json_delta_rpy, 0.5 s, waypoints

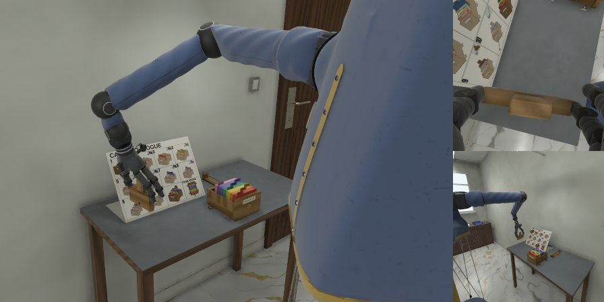R 673 -565 192, -20 -28 -94, -86 50 3, 126, tips 0 -72 179, 15 85 178, -15 69 182. Base. Camera 256 607 788, 8 -94 -33, -99 -10 5

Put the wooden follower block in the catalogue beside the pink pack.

{"arm": {"position": {"x": -69.0, "y": -82.2, "z": 4.7}, "rotation": {"roll": -0.3, "pitch": 0.4, "yaw": 21.5}, "grip": 0.73, "thumb": {"thumb_x": 0.0, "thumb_y": 15.2, "thumb_z": 1.6}, "middle": {"middle_x": 0.0, "middle_y": -19.9, "middle_z": 1.6}}}
